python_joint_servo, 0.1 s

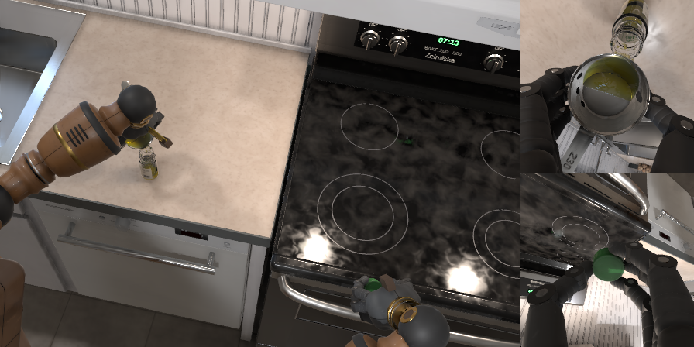R joints 44 -11 75 23 -98 -156, 712 -20 229, 26 54 -80, -96 22 -16, 32, tips 0 -24 144, 23 11 146, 0 26 145, -23 9 146. L joints 16 47 91 22 -100 13, 522 611 139, 9 41 -91, -94 -27 -21, 68, tips 0 44 145, 23 -37 146, 0 -41 146, -23 -35 146. Torso joints 907. Camera 232 -220 1306, 34 42 -84, 83 -55 7
right.servo_j([0.777, -0.190, 1.306, 0.406, -1.714, -2.725])
right.gripper.move(0.032)
right.move_thumb(0.000, -0.024, 0.144)
right.move_index(0.023, 0.011, 0.146)
right.move_middle(0.000, 0.026, 0.145)
right.move_ring(-0.023, 0.009, 0.146)
left.servo_j([0.272, 0.814, 1.591, 0.388, -1.750, 0.230])
left.gripper.move(0.068)
left.move_thumb(0.000, 0.044, 0.145)
left.move_index(0.023, -0.037, 0.146)
left.move_middle(0.000, -0.041, 0.146)
left.move_ring(-0.023, -0.035, 0.146)
torso.move(0.907)

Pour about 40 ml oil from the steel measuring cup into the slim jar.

right.servo_j([0.781, -0.192, 1.295, 0.405, -1.709, -2.727])
right.gripper.move(0.017)
right.move_thumb(0.000, 0.004, 0.133)
right.move_index(0.023, -0.001, 0.142)
right.move_middle(0.000, 0.006, 0.139)
right.move_ring(-0.023, -0.002, 0.141)
left.servo_j([0.278, 0.807, 1.587, 0.376, -1.753, 0.228])
left.gripper.move(0.053)
left.move_thumb(0.000, 0.010, 0.137)
left.move_index(0.023, -0.016, 0.142)
left.move_middle(0.000, -0.023, 0.144)
left.move_ring(-0.023, -0.015, 0.142)
